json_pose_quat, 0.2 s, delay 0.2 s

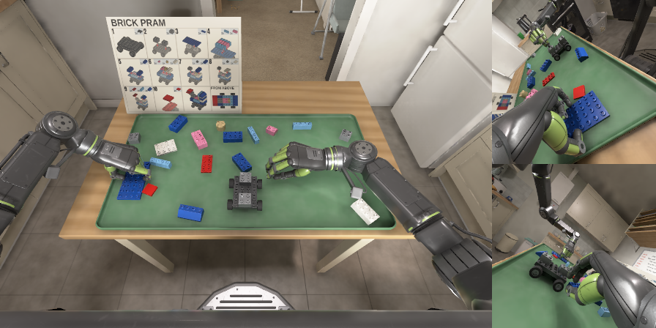R 432 -76 59, 1 69 -72, 2 72 69, 11, tips 15 34 124, 24 60 126, 6 60 125, -10 40 66, -21 39 60. L 446 329 10, 0 0 -100, 2 100 0, 32, tips 16 -16 108, 15 -82 112, 6 -44 74, -10 -40 66, -22 -39 60. Base. Head 0 55. Camera 95 1 594, 57 0 -82, 0 -100 0
{"right": {"position": [0.432, -0.076, 0.059], "rotation": [0.003, 0.013, 0.928, 0.373], "gripper": 0.011, "thumb": [0.015, 0.034, 0.124], "index": [0.024, 0.060, 0.126], "middle": [0.006, 0.060, 0.125], "ring": [-0.010, 0.040, 0.066], "little": [-0.021, 0.039, 0.060]}, "left": {"position": [0.446, 0.329, 0.010], "rotation": [0.000, -0.012, -1.000, 0.000], "gripper": 0.032, "thumb": [0.016, -0.016, 0.108], "index": [0.015, -0.082, 0.112], "middle": [0.006, -0.044, 0.074], "ring": [-0.010, -0.040, 0.066], "little": [-0.022, -0.039, 0.060]}, "base": [0.000, 0.000, 0.000], "head": [0.000, 0.961]}

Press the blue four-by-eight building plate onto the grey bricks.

{"right": {"position": [0.432, -0.074, 0.056], "index": [0.024, 0.060, 0.125]}, "left": {"position": [0.446, 0.329, 0.014], "gripper": 0.017, "thumb": [0.016, -0.022, 0.108], "index": [0.016, -0.073, 0.111], "middle": [0.006, -0.044, 0.070], "ring": [-0.010, -0.040, 0.062], "little": [-0.021, -0.039, 0.057]}, "head": [0.002, 0.960]}
